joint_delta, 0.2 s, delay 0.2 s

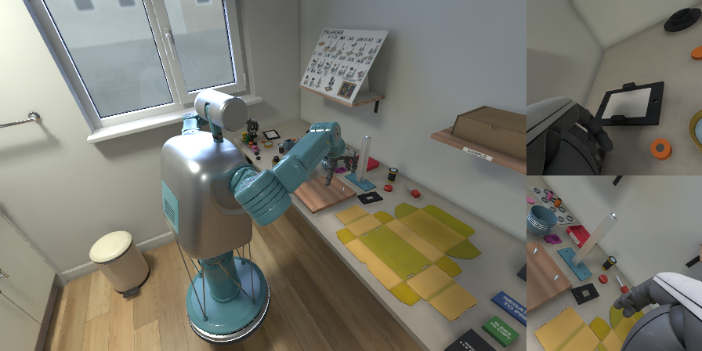R joints 59 132 -19 131 119 -57 23, 381 -385 1042, 0 0 -100, 100 0 0, 96, tips 15 -12 123, 21 106 124, 4 106 125. L joints 95 74 -81 86 69 -55 42, 620 494 830, 4 -12 -99, -93 -37 0, 19, tips 17 -23 106, 17 -71 107, 6 -43 73. Torso joints 154. Base. Camera -210 -804 1541, 46 69 -57, 79 -60 -9

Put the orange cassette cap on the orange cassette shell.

R500500499501500500500500 L446427491444446583666501t500500500i500500500m500500501
